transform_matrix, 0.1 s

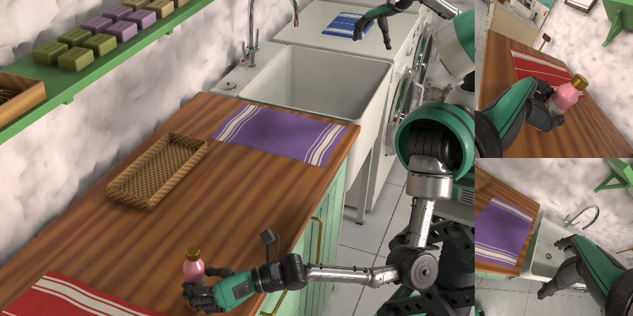R 462 -219 305, 1 0 -100, 100 0 1, 96, tips 15 -12 123, 21 106 124, 4 106 125, -13 107 122, -28 104 102. L 322 763 81, 95 8 -30, 9 -100 2, 40, tips 16 -20 124, 21 -75 125, 4 -76 125, -13 -74 122, -27 -72 109. Base. Camera -406 1486 1070, 54 -64 -54, -77 -64 0
right matrix: 0.001 1.000 0.009 0.462 1.000 -0.001 0.003 -0.219 0.003 0.009 -1.000 0.305; gripper: 0.096; thumb: 0.015 -0.012 0.123; index: 0.021 0.106 0.124; middle: 0.004 0.106 0.125; ring: -0.013 0.107 0.122; little: -0.028 0.104 0.102
left matrix: 0.302 0.091 0.949 0.322 0.044 -0.996 0.082 0.763 0.952 0.017 -0.305 0.081; gripper: 0.040; thumb: 0.016 -0.020 0.124; index: 0.021 -0.075 0.125; middle: 0.004 -0.076 0.125; ring: -0.013 -0.074 0.122; little: -0.027 -0.072 0.109
base: 0.000 0.000 0.000

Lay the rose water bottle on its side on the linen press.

left matrix: 0.301 0.091 0.949 0.323 0.046 -0.996 0.081 0.762 0.953 0.019 -0.304 0.094; gripper: 0.025; thumb: 0.016 -0.048 0.116; index: 0.020 -0.057 0.121; middle: 0.004 -0.067 0.123; ring: -0.012 -0.070 0.121
